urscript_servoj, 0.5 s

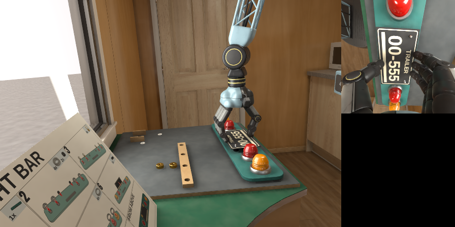R joints -5 31 -7 134 14 16 -29, 520 -12 64, 1 0 -100, 97 25 1, 72, tips 0 -49 176, 30 46 178, 0 46 178, -30 46 178. Torso joints 592. Base. Camera 550 847 381, 24 -94 -26, -97 -22 -9
servoj([-0.0841, 0.5356, -0.1264, 2.3328, 0.2458, 0.2753, -0.5096])
rq_move(134)
set_thumb([0.000, -0.049, 0.176])
set_index([0.030, 0.046, 0.178])
set_middle([0.000, 0.046, 0.178])
set_ring([-0.030, 0.046, 0.178])
set_torso([0.592])
set_base([0.000, 0.000, 0.0000])

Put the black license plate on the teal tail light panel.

servoj([-0.0799, 0.5438, -0.1212, 2.3319, 0.2481, 0.2672, -0.5113])
rq_move(160)
set_thumb([0.000, -0.046, 0.177])
set_index([0.030, 0.049, 0.179])
set_middle([0.000, 0.047, 0.179])
set_ring([-0.030, 0.050, 0.179])
set_base([0.000, 0.000, -0.0001])
